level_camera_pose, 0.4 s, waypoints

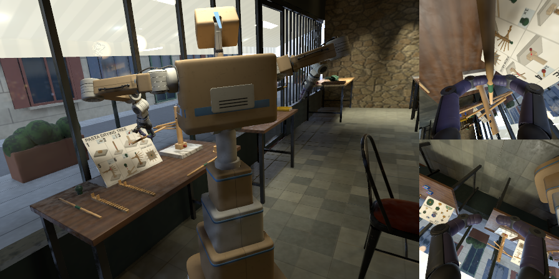R 540 245 1556, -30 84 46, -36 34 -87, 23, tips 0 -20 130, 0 19 130. L -395 361 1404, -12 82 55, -89 -34 31, 6, tips 0 13 129, 0 -9 131. Base. Camera 582, -2 28 96, 100 8 0
R635561639470584546464534413023t500500500i500500500 L401590601488582555411466531006t500500500i500500500 B500500500

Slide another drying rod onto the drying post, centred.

Rt500499500 L419583637488582555411466531000t500494496i500511494
